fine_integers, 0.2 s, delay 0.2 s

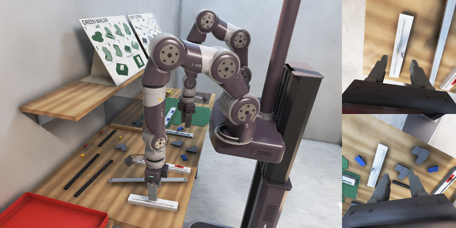R 281 -132 124, 1 0 -100, -55 83 -1, 43. L 304 309 66, -1 0 -100, 8 -100 0, 54. Base. Camera 117 904 681, 21 -87 -44, -97 -25 4
28054,-13159,12429,-9091,30026,-61,4296,30366,30867,6608,31350,1243,-231,5380,0,0,0

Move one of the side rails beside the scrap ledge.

26991,-8199,10664,-16997,26325,-20,4296,30473,30933,6687,31350,1248,-148,5380,2,-20,-1
